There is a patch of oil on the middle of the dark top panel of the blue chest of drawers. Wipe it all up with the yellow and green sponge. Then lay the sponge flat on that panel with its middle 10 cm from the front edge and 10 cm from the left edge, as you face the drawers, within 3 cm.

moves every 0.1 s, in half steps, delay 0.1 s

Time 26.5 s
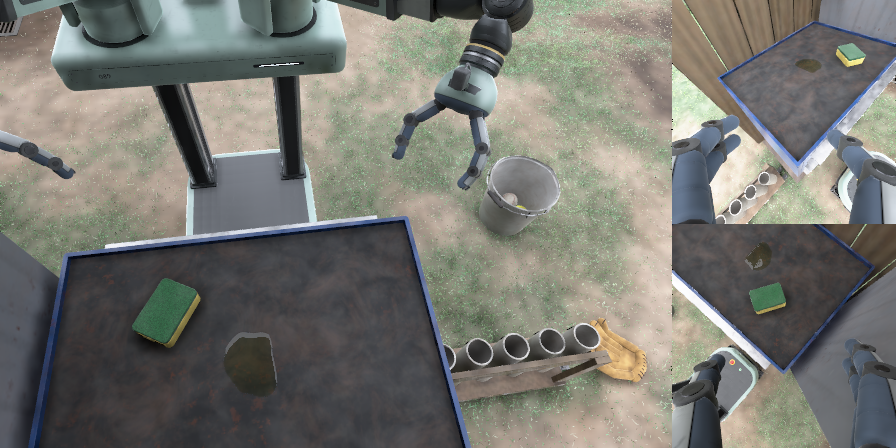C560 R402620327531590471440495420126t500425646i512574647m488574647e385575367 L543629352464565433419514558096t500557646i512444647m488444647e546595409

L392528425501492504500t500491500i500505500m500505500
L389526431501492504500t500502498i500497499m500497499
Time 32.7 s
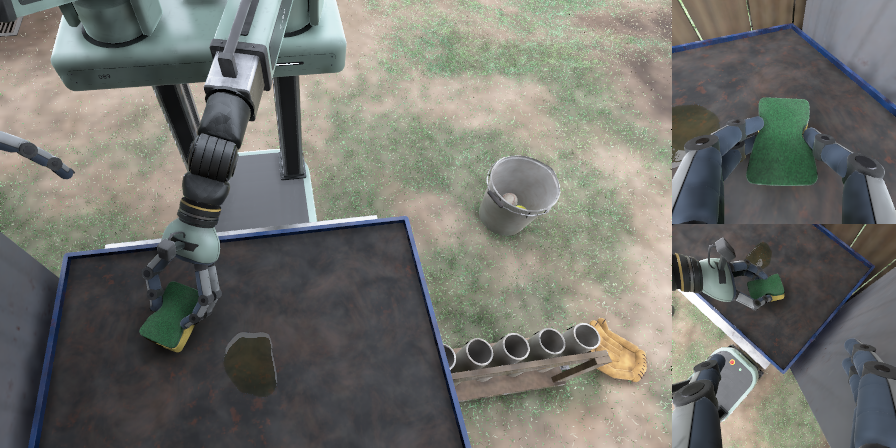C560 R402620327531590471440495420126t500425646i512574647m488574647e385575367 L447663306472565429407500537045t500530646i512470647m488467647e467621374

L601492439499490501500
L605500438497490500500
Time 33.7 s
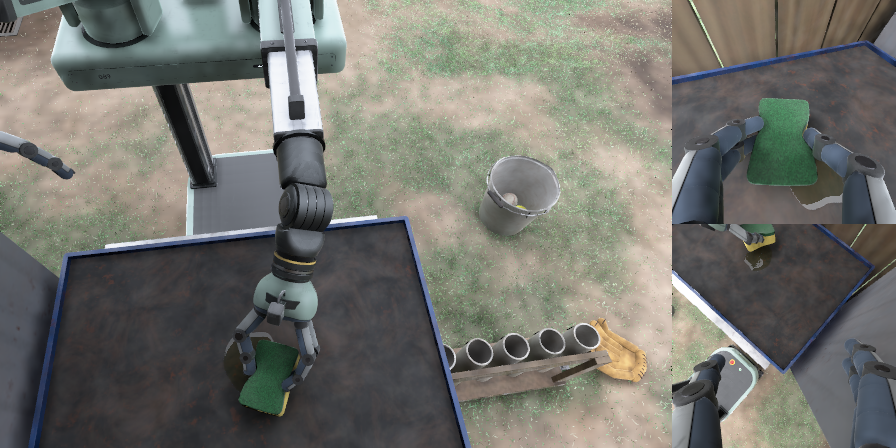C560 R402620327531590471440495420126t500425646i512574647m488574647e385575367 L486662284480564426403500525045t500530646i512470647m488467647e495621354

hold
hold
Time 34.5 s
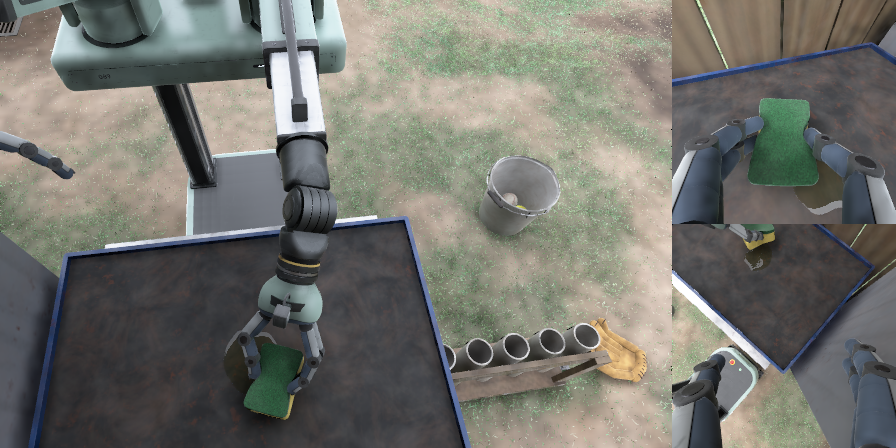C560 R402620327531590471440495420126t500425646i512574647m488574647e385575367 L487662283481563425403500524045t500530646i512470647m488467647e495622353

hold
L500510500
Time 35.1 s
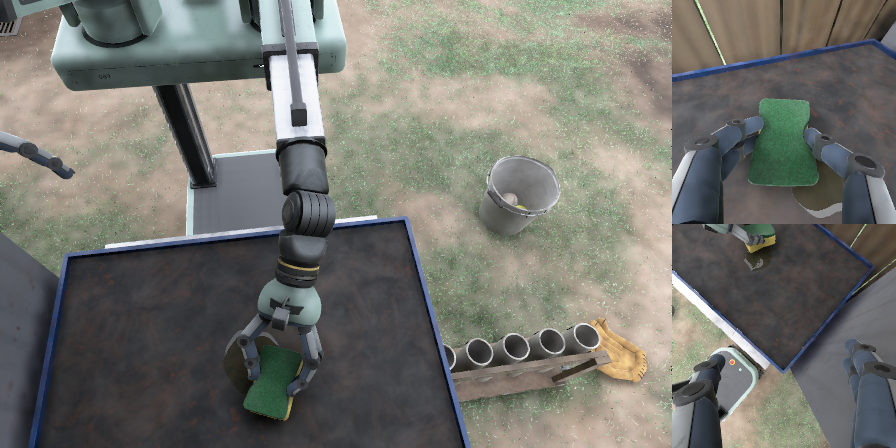C560 R402620327531590471440495420126t500425646i512574647m488574647e385575367 L487666283481563425403500524045t500530646i512470647m488467647e495624353

L432510518
L417504522
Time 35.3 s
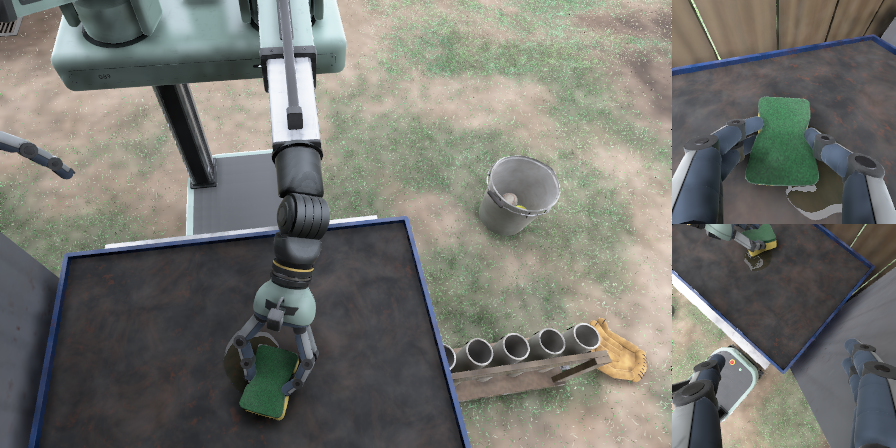C560 R402620327531590471440495420126t500425646i512574647m488574647e385575367 L484668284481563425403500524045t500530646i512469647m488466647e492626354

L414502528i500502499
L427502540
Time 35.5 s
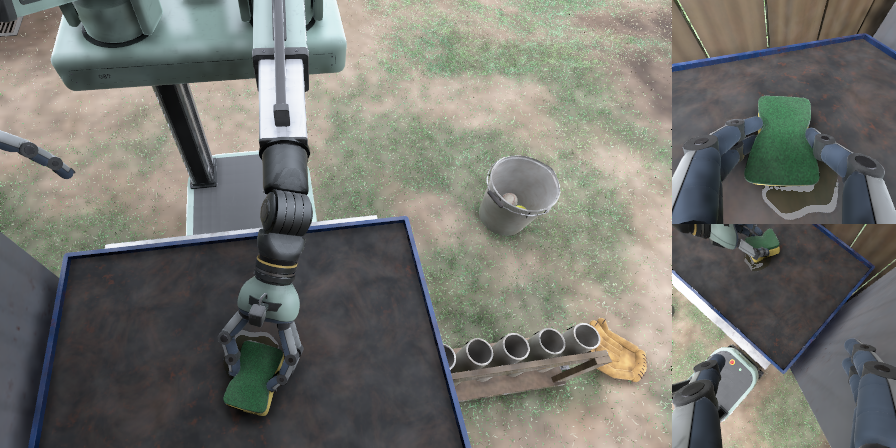C560 R402620327531590471440495420126t500425646i512574647m488574647e385575367 L477668285481563425403500524046t500530646i512469647m488466647e487626356

L448502553
L484502560
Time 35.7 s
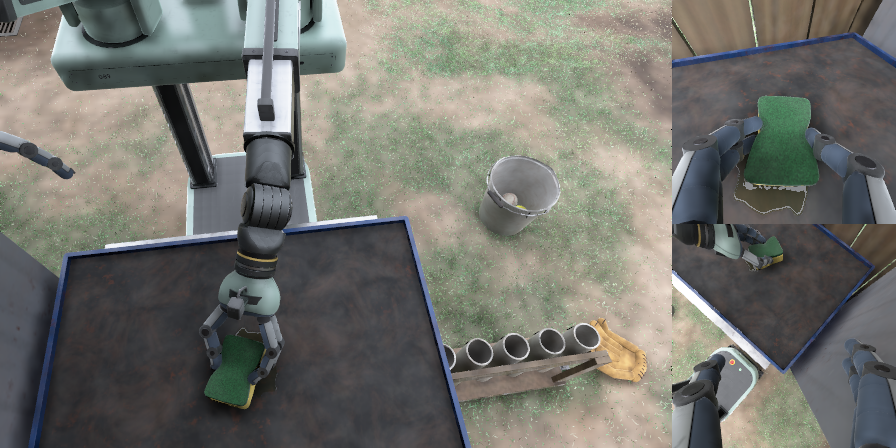C560 R402620327531590471440495420126t500425646i512574647m488574647e385575367 L470668288481563425403501524046t500530646i512468647m488466647e481626359

L519502558
L553502538
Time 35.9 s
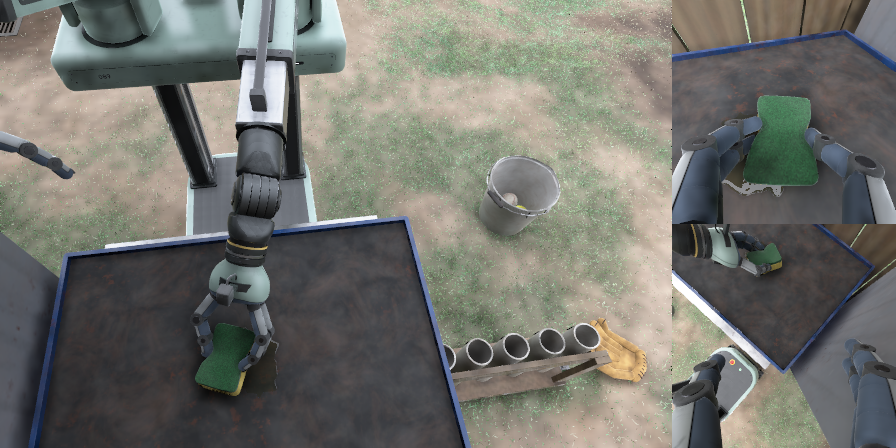C560 R402620327531590471440495420126t500425646i512574647m488574647e385575367 L467668293481563425403501524046t500530646i512468647m488466647e479626364

L577502513
L589500492
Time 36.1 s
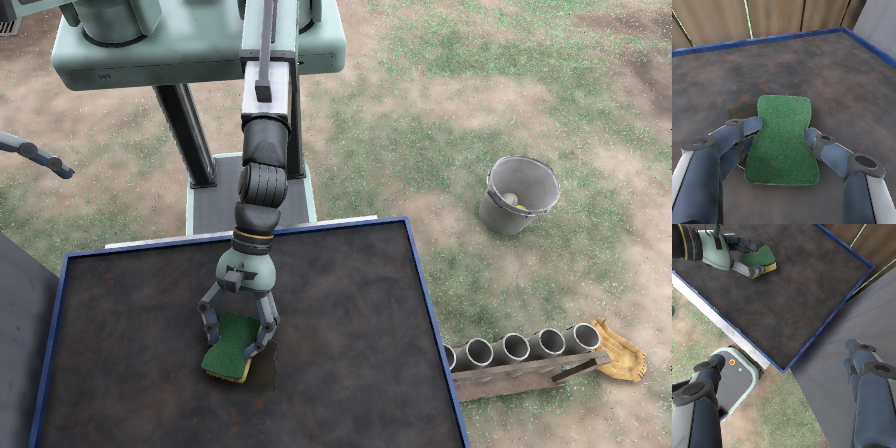C560 R402620327531590471440495420126t500425646i512574647m488574647e385575367 L471668297481563425403500524046t500531646i512468647m488467647e482626368

L590500476
L573500460
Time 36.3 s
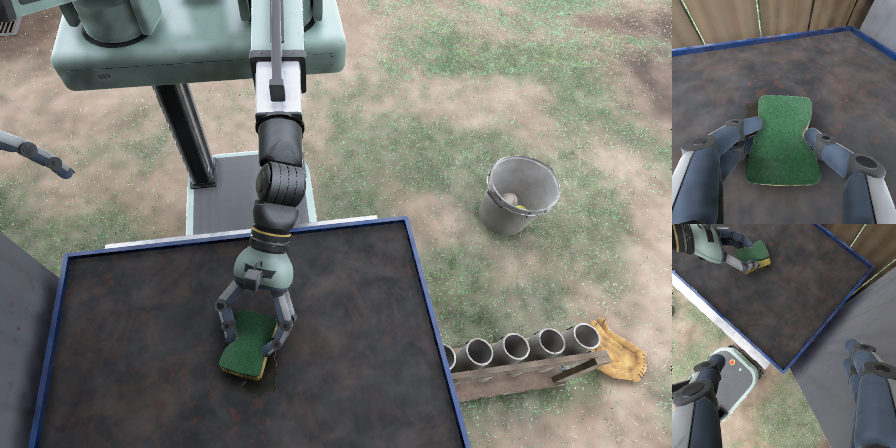C560 R402620327531590471440495420126t500425646i512574647m488574647e385575367 L478668297481563425403500525046t500531646i512469646m488467647e487626368

L549500444
L512500439
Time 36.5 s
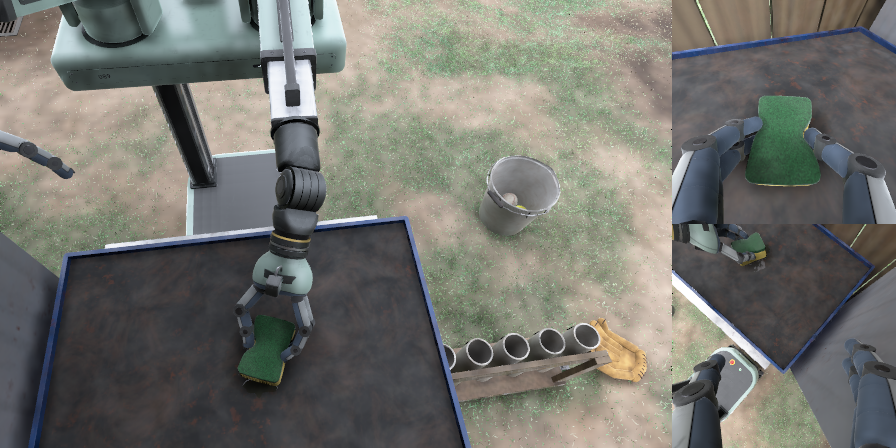C560 R402620327531590471440495420126t500425646i512574647m488574647e385575367 L485668294481563425403500525046t500531646i512469646m488467647e493626365

L477500444
L444502465
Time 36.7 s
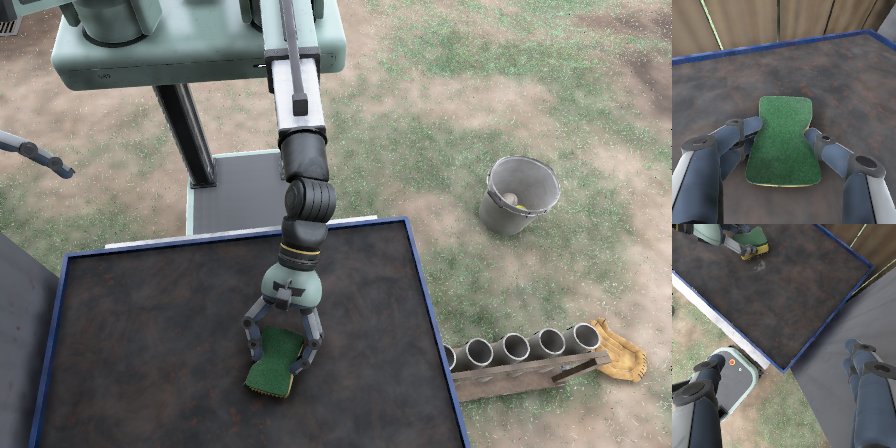C560 R402620327531590471440495420126t500425646i512574647m488574647e385575367 L487668289481563425403500525046t500531646i512469646m488467647e495626360

L422502491
L412502512
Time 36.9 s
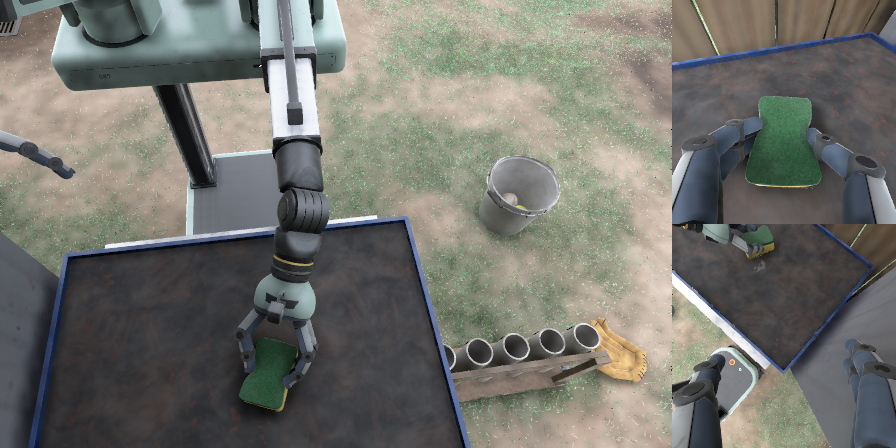C560 R402620327531590471440495420126t500425646i512574647m488574647e385575367 L483668285481563425403500524046t500531646i512468646m488467647e492626356

L413502526
L431500542
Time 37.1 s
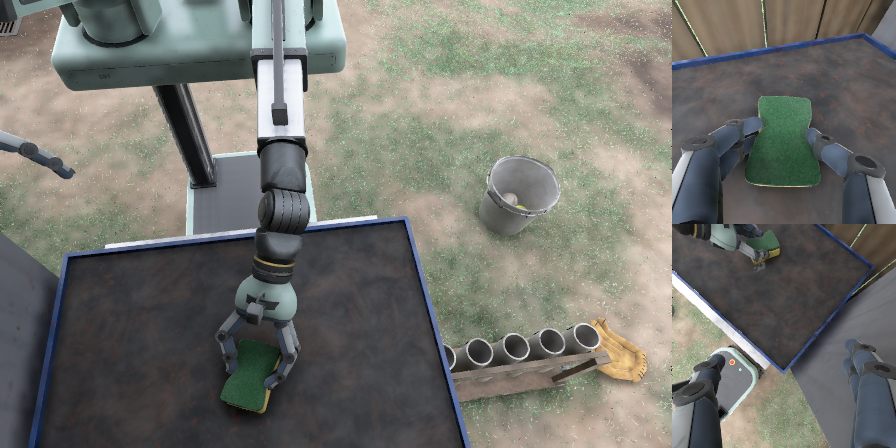C560 R402620327531590471440495420126t500425646i512574647m488574647e385575367 L476668286481563425403500524046t500531646i512468646m488466647e486626357

L457500556
L496500561
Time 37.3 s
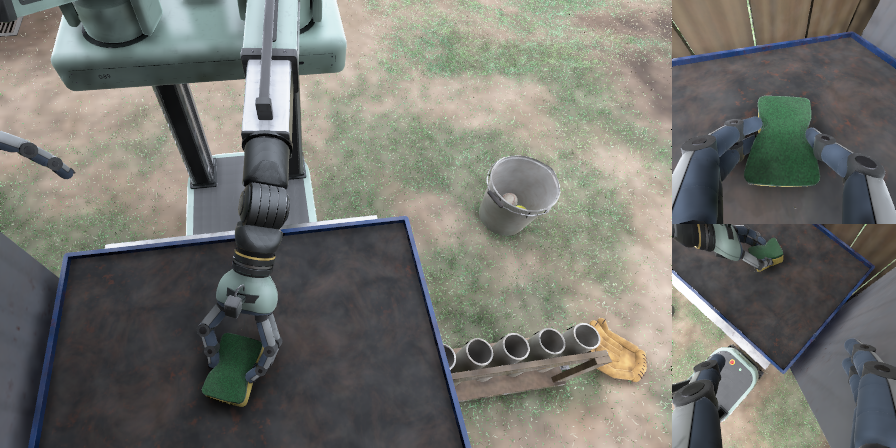C560 R402620327531590471440495420126t500425646i512574647m488574647e385575367 L469668289481563425403500524046t500531646i512468646m488466647e480626359

R501498501 L530502555
L561502529
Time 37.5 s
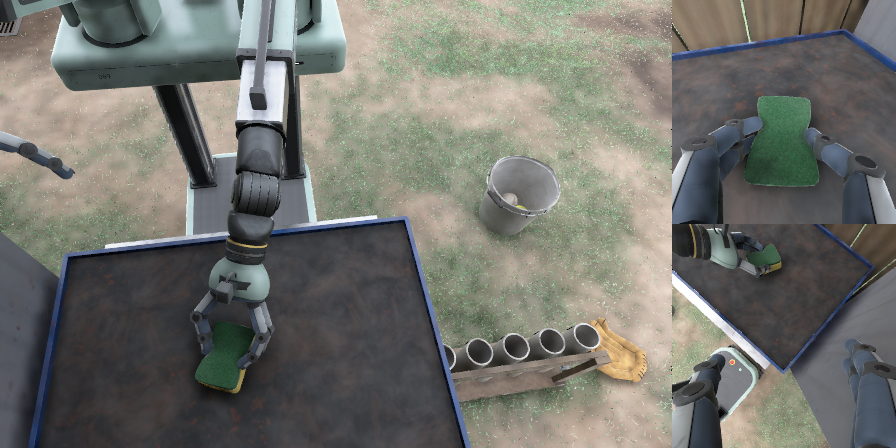C560 R402620327531590471440495420126t500425646i512574647m488574647e385575367 L467668294481563425403500524046t500531646i512468646m488466647e479626365

L579502505
L590500488
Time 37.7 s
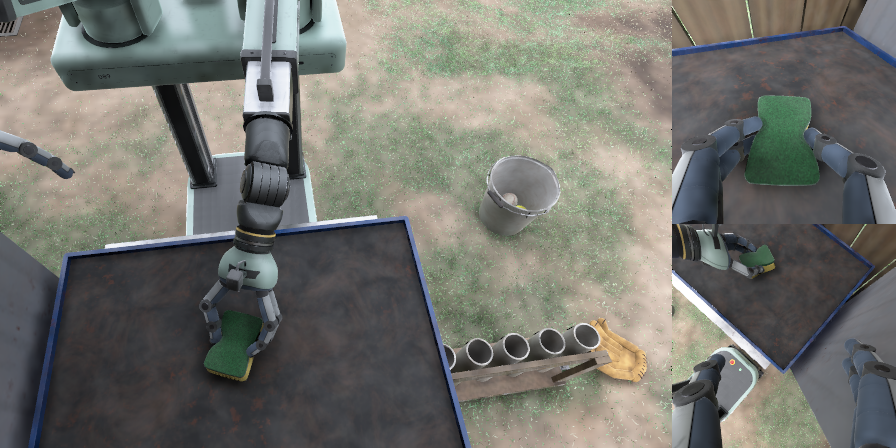C560 R402620327531590471440495420126t500425646i512574647m488574647e385575368 L472668298481563425403500524046t500531646i512468646m488467647e482626368

L590500482
L579494488
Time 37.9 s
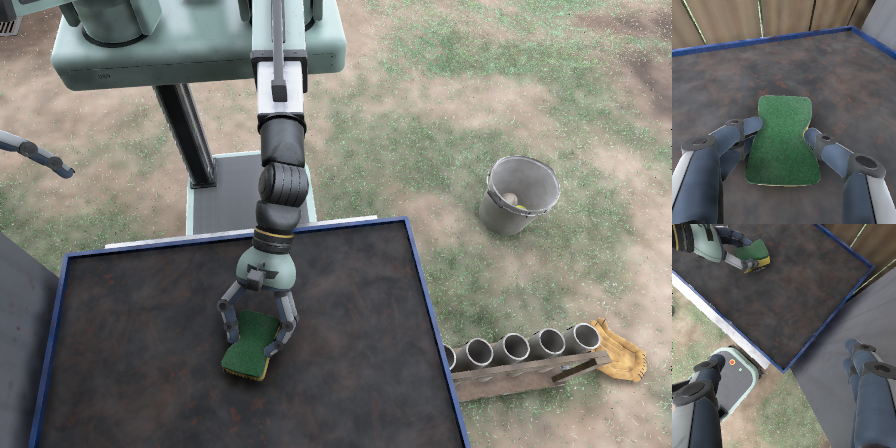C560 R402620327531590471440495420126t500425646i512574647m488574647e385575368 L479668297481563425403500525046t500531646i512469646m488467647e488626367

L565484499
L557468525501500499500
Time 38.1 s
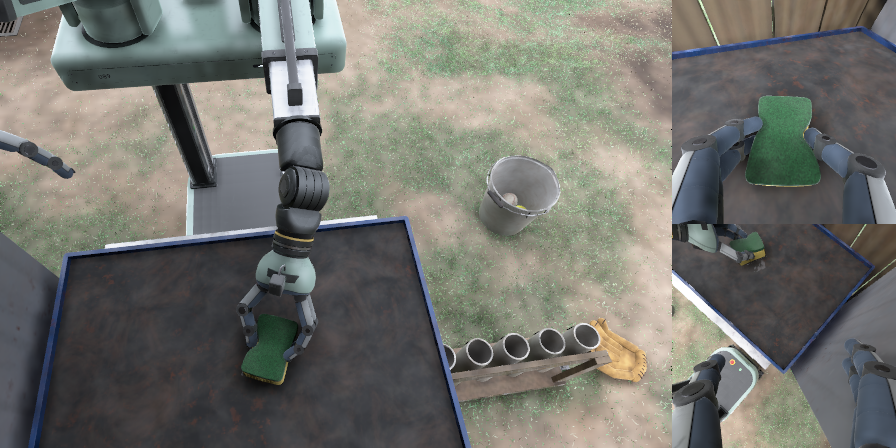C560 R402620327531590471440495420126t500425646i512574647m488574647e385575368 L486668296481563425403500525046t500531646i512469646m488467647e494626366

L551456550503498500500
L553458572503496500500
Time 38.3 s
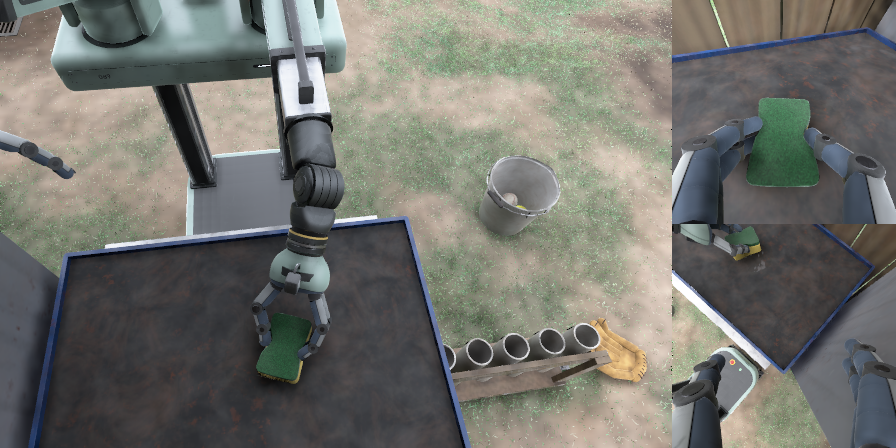C560 R402620327531590471440495420126t500425646i512574647m488574647e385575368 L491666297481563425403500525046t500531646i512469646m488467647e498624367

L555468579504492499500
L545482566
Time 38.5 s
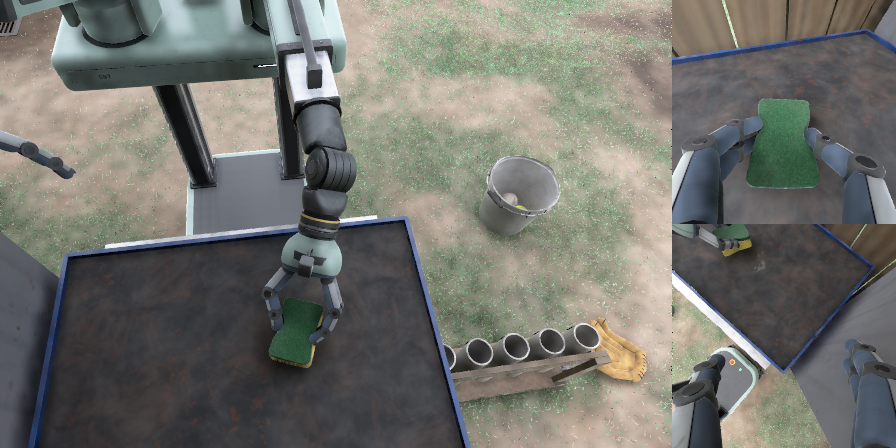C560 R402620327531590471440495420126t500425646i512574647m488574647e385575368 L495662302482564425403500524046t500531646i512469646m488467647e501621372

L533488546503494500500
L517494525
